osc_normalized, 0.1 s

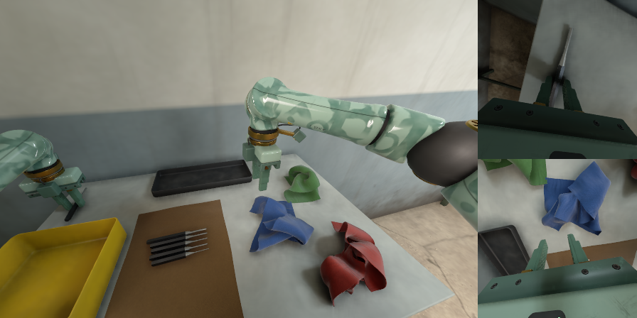R 569 -56 963, 1 0 -100, -97 -26 -1, 40. L 583 524 855, 5 2 -100, 39 -92 0, 22. Base. Head 0 32. Camera 226 0 1243, 85 0 -52, 0 -100 0

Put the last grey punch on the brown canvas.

[0.000, 0.000, 0.000, 0.000, 0.000, 0.000, 0.27, 0.000, 0.000, 0.000, 0.000, 0.004, -0.003, 0.63, 0.000, 0.000, 0.000, 0.000, 0.000]
